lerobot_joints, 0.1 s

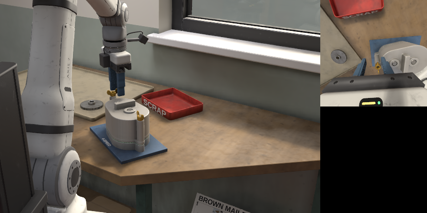R joints 1 16 105 0 59 50, 544 -6 124, 0 0 -100, -77 -64 0, 44. Torso joints 342. Camera -571 -336 573, 90 16 -40, 18 -98 0
{"j1.pos": 0.6, "j2.pos": 16.1, "j3.pos": 105.0, "j4.pos": -0.2, "j5.pos": 58.7, "j6.pos": 49.6, "grip.pos": 40, "t1.pos": 342.0}

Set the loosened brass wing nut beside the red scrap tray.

{"j1.pos": -0.2, "j2.pos": 13.6, "j3.pos": 108.4, "j4.pos": -0.3, "j5.pos": 57.8, "j6.pos": 50.6, "grip.pos": 40, "t1.pos": 342.0}
